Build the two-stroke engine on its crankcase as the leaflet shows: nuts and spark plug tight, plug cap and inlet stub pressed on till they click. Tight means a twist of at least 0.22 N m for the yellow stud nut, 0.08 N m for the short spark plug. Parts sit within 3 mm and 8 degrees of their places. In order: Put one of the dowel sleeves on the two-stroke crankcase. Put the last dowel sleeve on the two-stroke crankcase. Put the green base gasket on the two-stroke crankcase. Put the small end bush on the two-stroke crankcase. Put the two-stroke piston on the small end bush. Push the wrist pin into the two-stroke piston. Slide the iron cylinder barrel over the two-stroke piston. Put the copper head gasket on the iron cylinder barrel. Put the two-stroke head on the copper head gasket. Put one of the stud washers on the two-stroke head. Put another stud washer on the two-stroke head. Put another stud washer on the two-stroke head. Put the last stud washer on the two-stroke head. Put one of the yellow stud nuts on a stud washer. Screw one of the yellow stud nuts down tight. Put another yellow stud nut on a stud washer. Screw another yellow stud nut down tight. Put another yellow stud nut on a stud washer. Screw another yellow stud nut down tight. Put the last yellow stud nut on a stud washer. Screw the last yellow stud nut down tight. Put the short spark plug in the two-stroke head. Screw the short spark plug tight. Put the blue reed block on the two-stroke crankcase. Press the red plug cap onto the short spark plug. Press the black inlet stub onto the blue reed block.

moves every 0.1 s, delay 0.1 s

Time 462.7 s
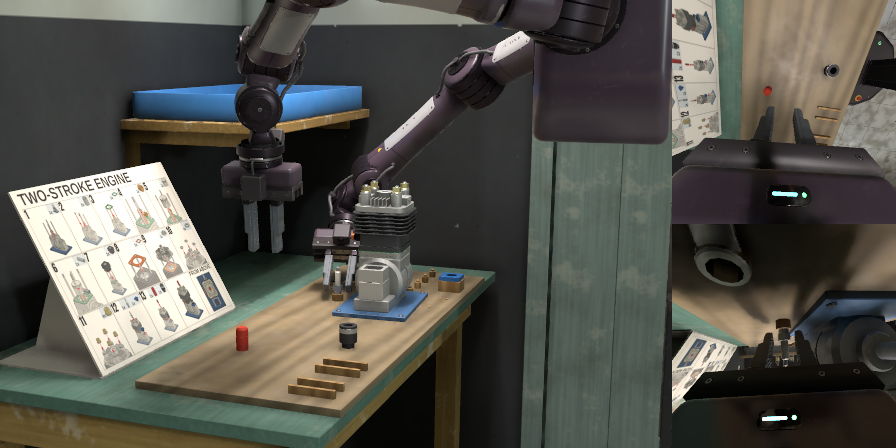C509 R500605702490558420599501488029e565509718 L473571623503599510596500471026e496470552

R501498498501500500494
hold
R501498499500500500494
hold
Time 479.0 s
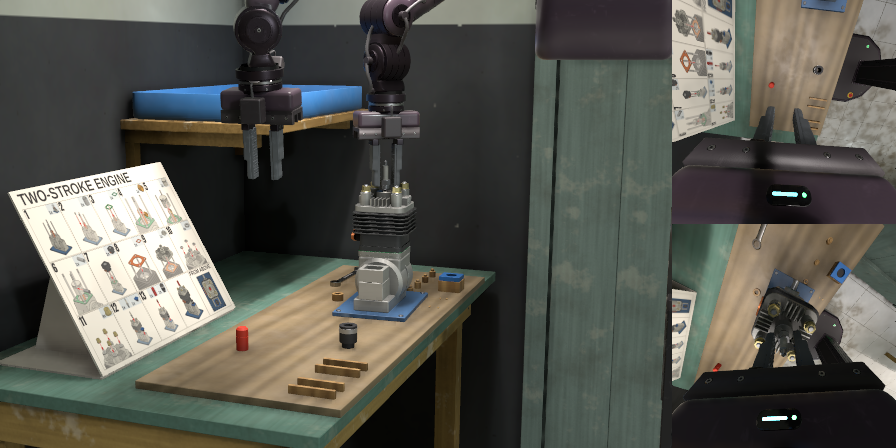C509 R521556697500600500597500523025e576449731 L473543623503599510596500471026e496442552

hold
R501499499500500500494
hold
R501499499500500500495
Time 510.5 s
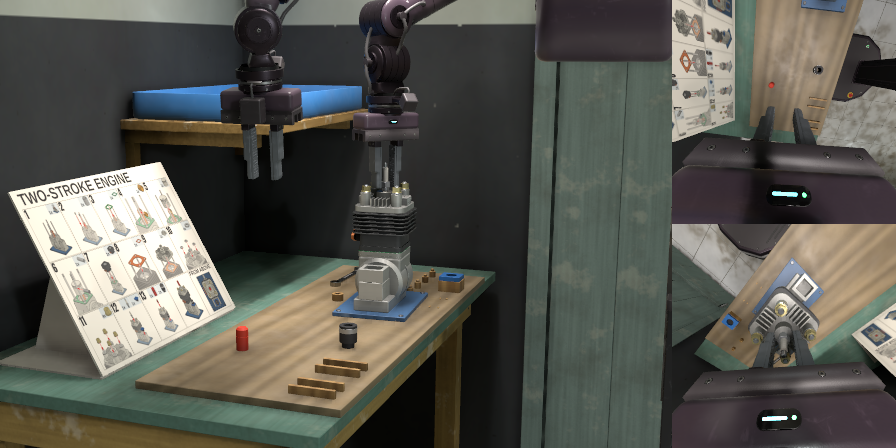C509 R521557697500600499417499444025e578454732 L473543623503599510596500471026e496443551

R501499499500449500500
R501500499500449500500
R501499499500450500500
R501499499500450500500
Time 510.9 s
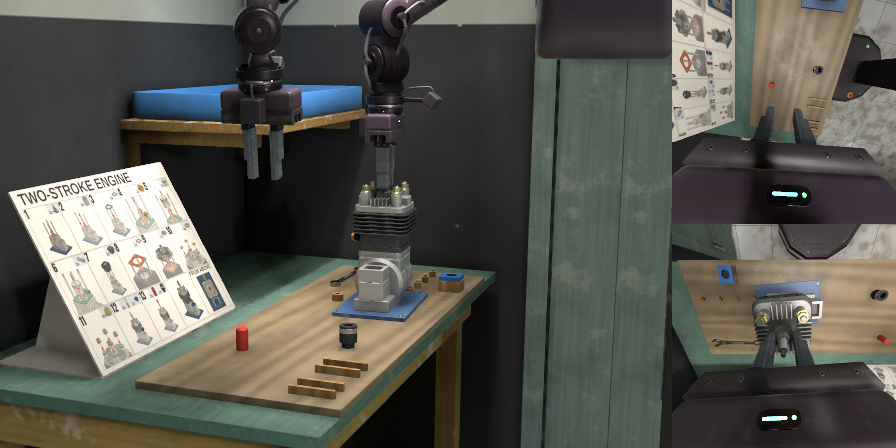C509 R521557697500600499481500402025e576450731 L473543623503599510596500471026e496442552

R501499499500449501500e498498499
R502499500500449501500
R501499500500450500500e496501498
R500499499500450500500
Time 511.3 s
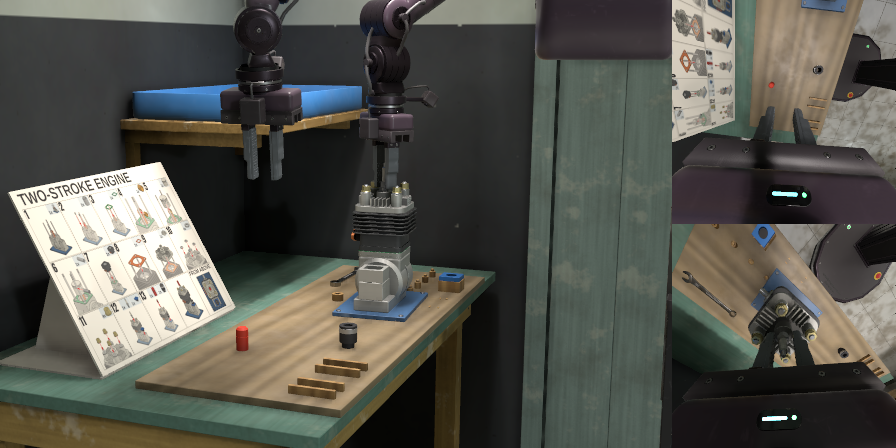C509 R521557697500600500556500417025e575448731 L473543622503599510596500471026e496442552

R501500499500450500500e498502499
R501499499500449500500e498503499
R501499499500461500500
R501499499500482500500
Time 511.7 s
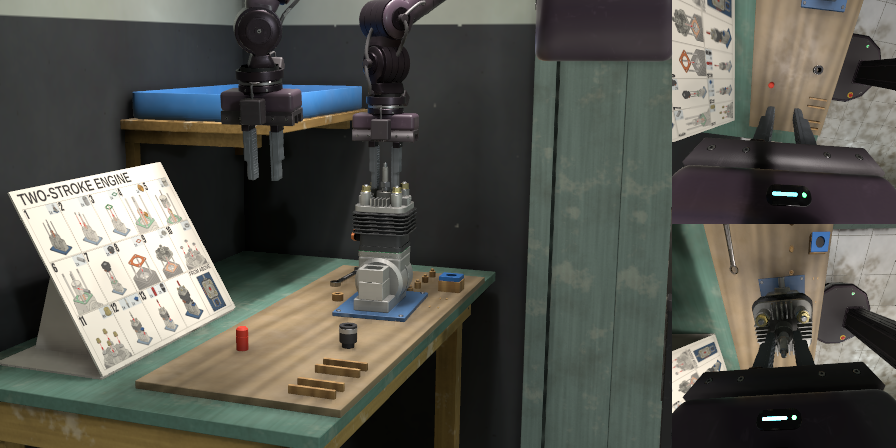C509 R521557697501600500598499481025e575449731 L473543622503599510596500471026e496442552

hold
hold
R501499500500500500494
hold
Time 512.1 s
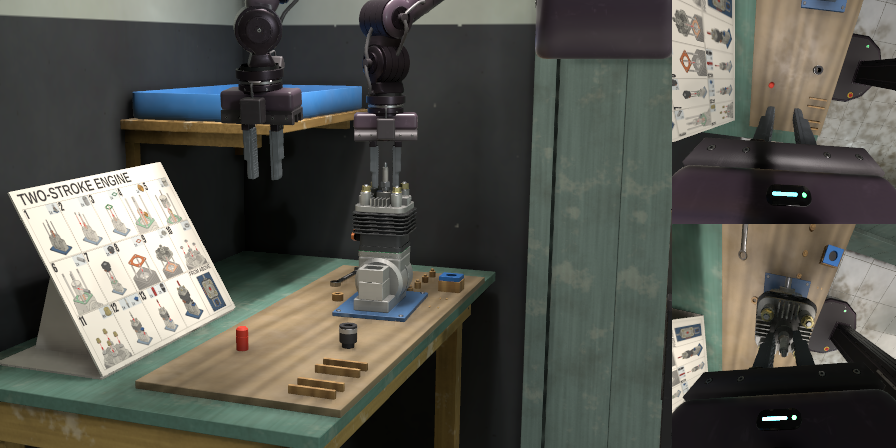C509 R521557697501600500600499497025e575448731 L473543622503599510596500471026e496442552

R501499499
R501499499500500500494
hold
R501499499500500500495
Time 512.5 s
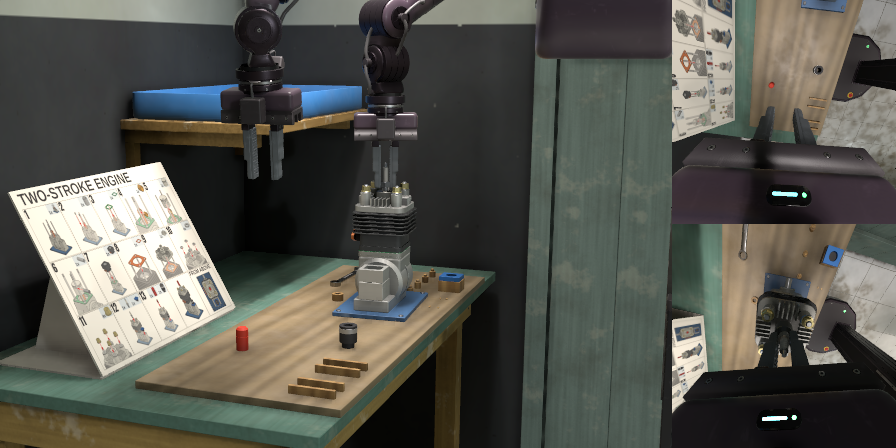C509 R521557697501600500600499497016e575448731 L473543623503599510596500471026e496442552

hold
R501499499500500500495
R501499499501512500504
R501499499501534500500
R501499499500548500500
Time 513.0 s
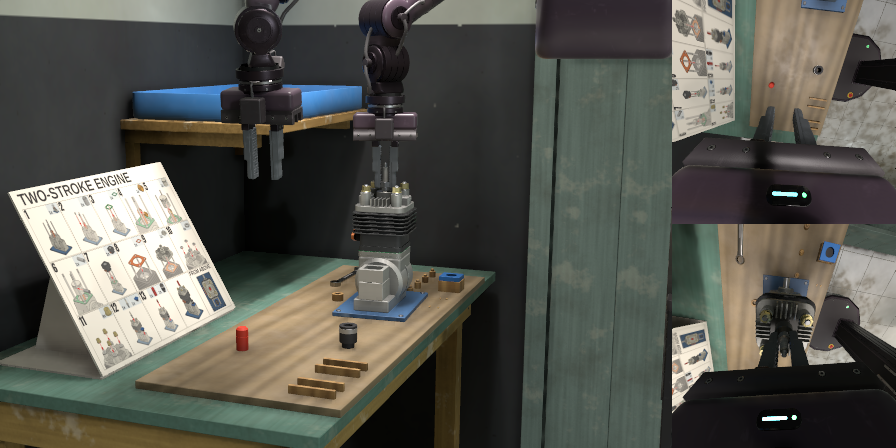C509 R521557697501600500598499482015e575449731 L473543623503599510596500471026e496442552

R501499499500551500500
R501499499500552500500
R501499499500552500500
R501499499500552500500
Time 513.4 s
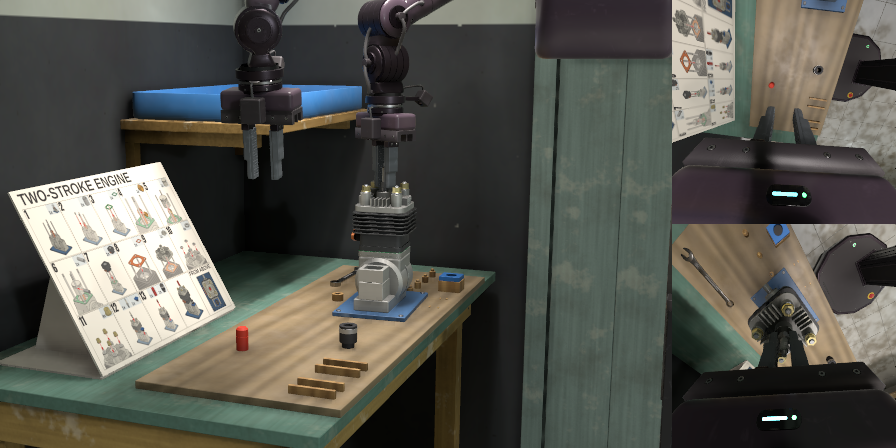C509 R521557697501600499556499417015e577453732 L473543623503599510596500471026e496442552

R501499499500552500500e500506500
R501499499500552500500
R501499498501552500500
R501499498500552500500
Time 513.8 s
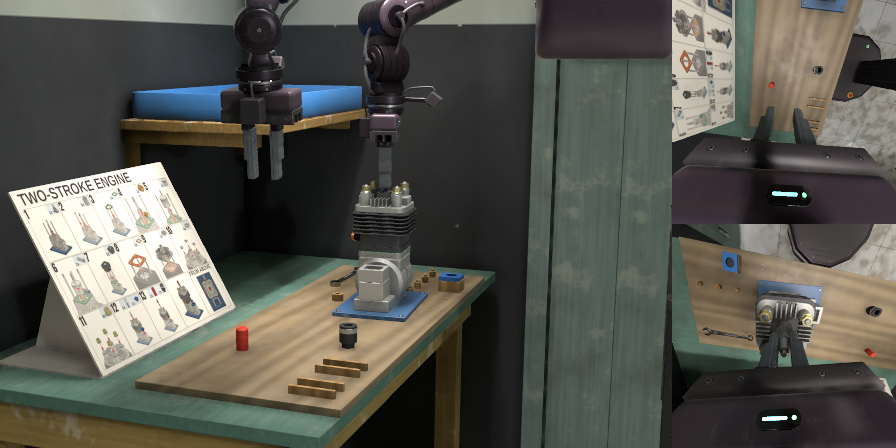C509 R521557697500600499479499402015e579456733 L473543623503599510596500471026e496442552

R501499498500552500500
R501499498500552500500e498504499
R501499498500552500500
R501499498500552500500
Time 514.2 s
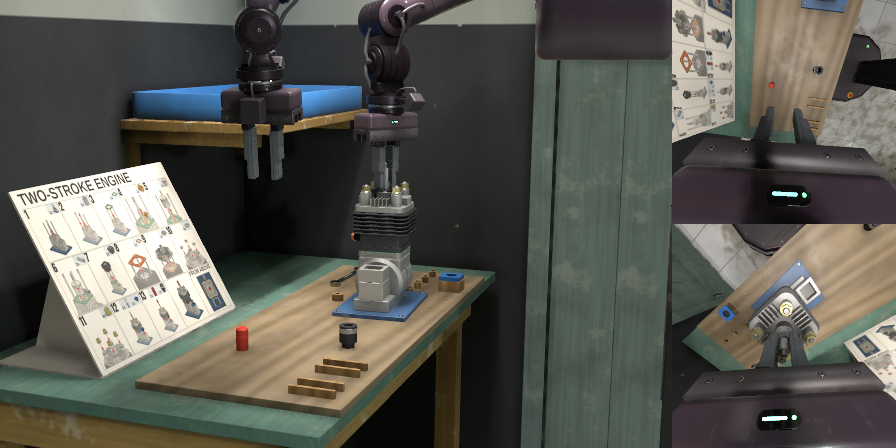C509 R521557697500600500415500447015e580459733 L473543623503599510596500471026e496442552

R501499498500552500500
R501499498500552500500
R501499498500552500500
R501499498500552500500e499504499
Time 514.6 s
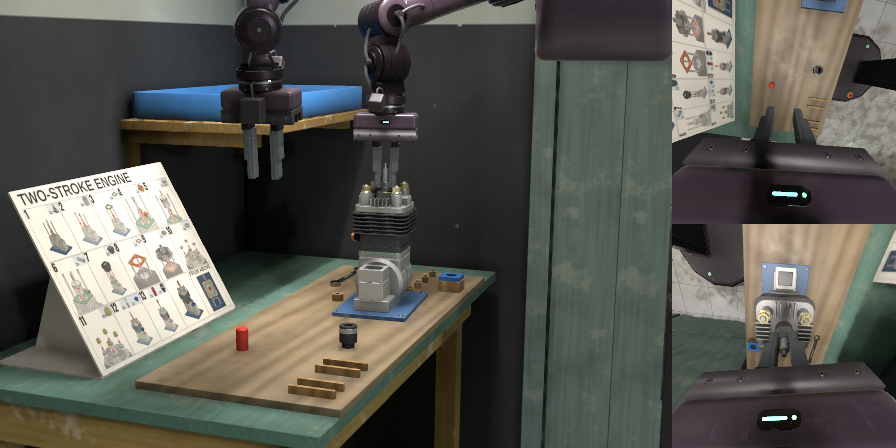C509 R521557697500600500401500515015e581463733 L473543623503599510596500471026e496442551

R501499498500552500500
R501499498500552500500e496501498
R501499498500552500500e496497499
R500499498500552500500
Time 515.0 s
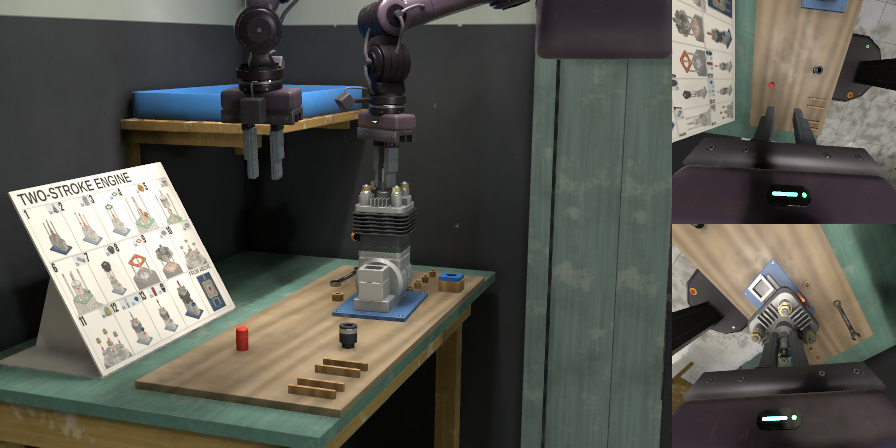C509 R521557697500600500451500587015e581464733 L473543623503599510596500471026e496442552

R500499498500552500500e498503499
R500499499500552500500e496497499
R501499499500552500500
R501499499500540500500
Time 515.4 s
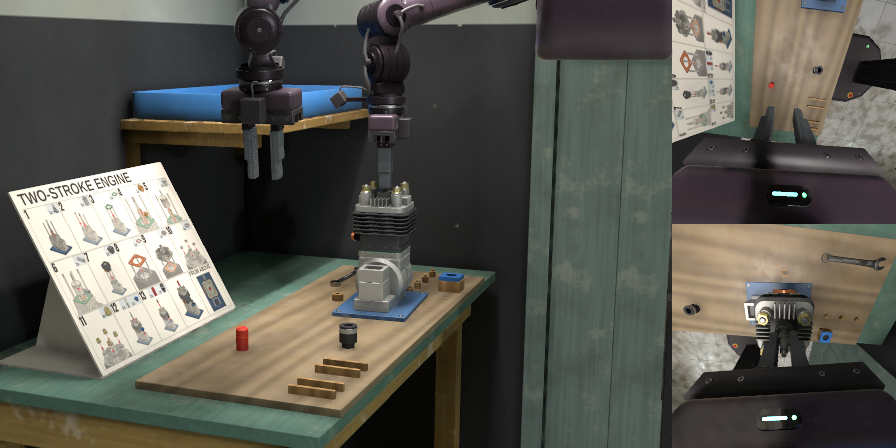C509 R521557697500600500529500596015e581463733 L473543623503599510596500471026e496442552

R501498499500519500500
hold
hold
hold
hold
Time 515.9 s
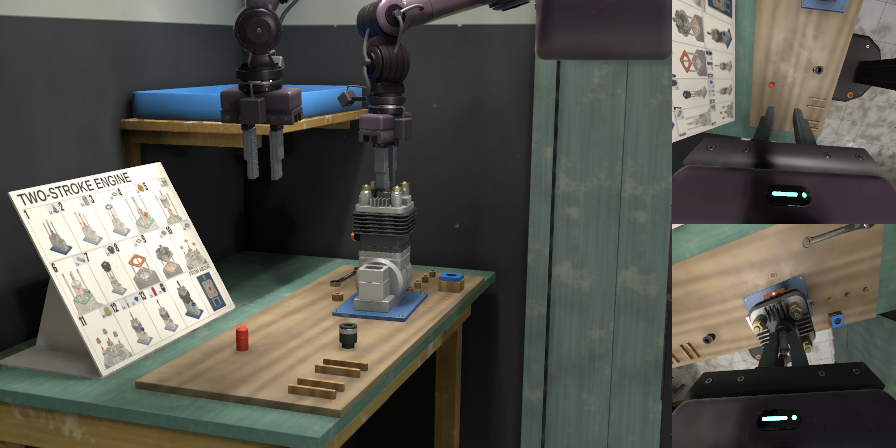C509 R521557697500600500553500585015e581465733 L473543623503599510596500471026e496442551

hold
hold
hold
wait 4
R501497499500500500510
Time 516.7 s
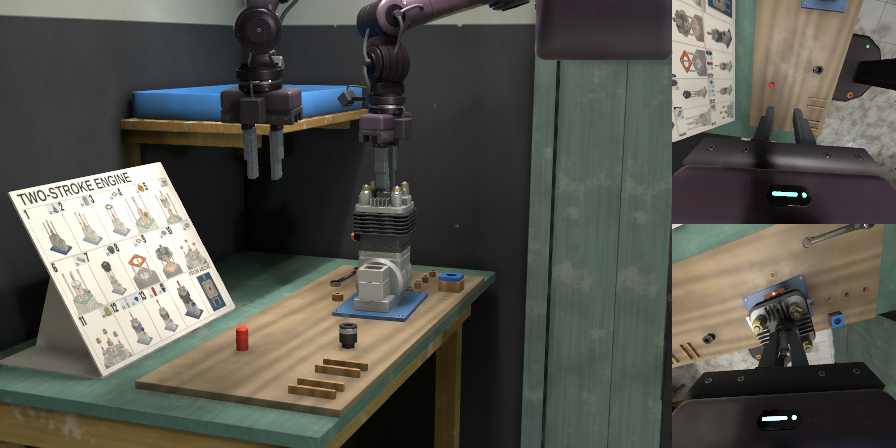C509 R521557697500600500553500585015e581465733 L473543623503599510596500471026e496442551

hold
hold
hold
R501499499
R501500499500497500500
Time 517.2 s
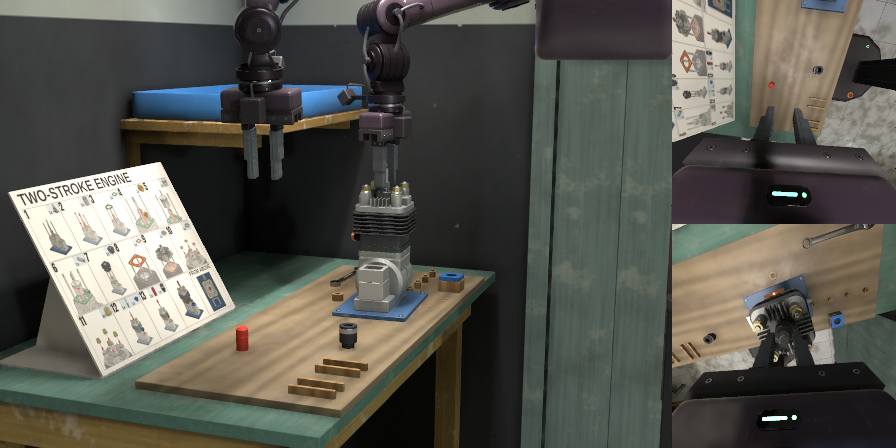C509 R521556697500600500553500585025e581464733 L473543623503599510596500471026e496442551

R501501499500493500500
R501500499500492500500e497498499
R501500499500491500500
R501499499500478500500
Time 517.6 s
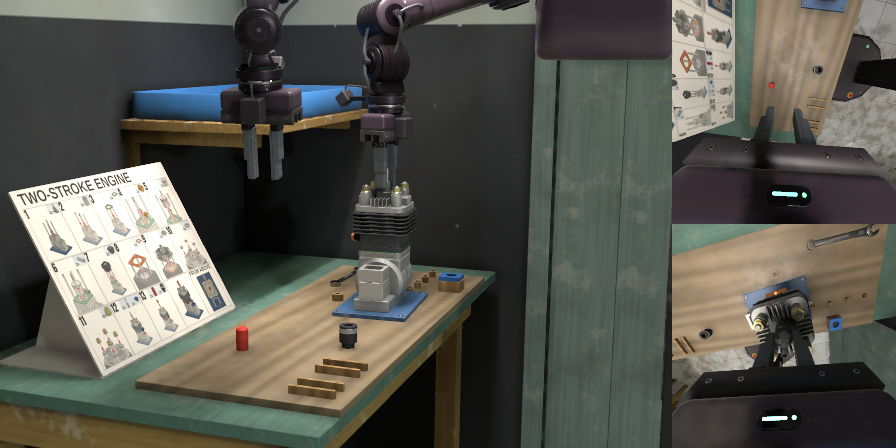C509 R521557697500600500546500589025e581464733 L473543623503599510596500471026e496442552

R501499499500461500500
R501499499500452500500e495493499
R501500499500449500500
R501499499500449501500
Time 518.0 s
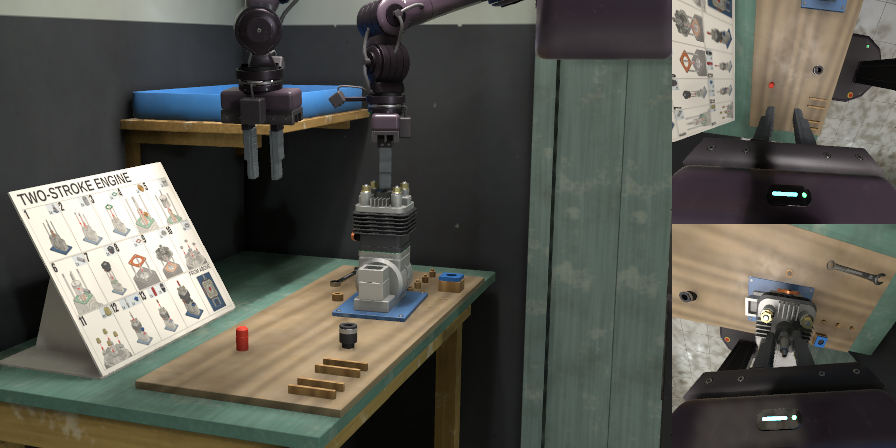C509 R521557697500600500496500600025e580462733 L473543623503599510596500471026e496442552

R501499499500450501500e496492499
R501499499500450500500
R501499499501449500500
R501499499501449500500
